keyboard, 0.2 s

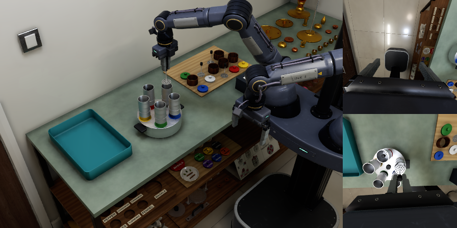R -41 926 1370, 0 100 0, 71 0 70, 12. L 248 882 906, 0 100 0, -66 0 75, 110. Base. Camera 2011, -1 66 75, 100 2 0

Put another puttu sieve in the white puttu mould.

R> f22 x12
